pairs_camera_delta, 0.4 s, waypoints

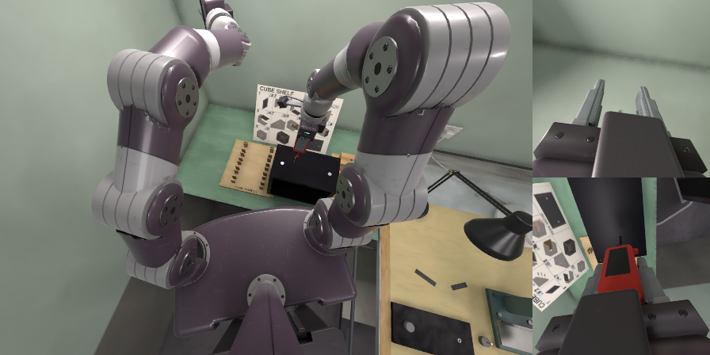R 117 -121 652, -7 39 92, -24 88 -40, 46. L -176 -488 535, -45 -82 35, -5 41 91, 48. Base. Camera 1757, 0 -41 -91

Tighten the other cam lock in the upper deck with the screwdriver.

R: position x=+115 y=+27 z=-5 rotation rx=-0.2 ry=+0.5 rz=-0.3 grip=-10 | L: position x=+2 y=-1 z=+2 | base forward=+0 left=+0 turn_left=+0.0
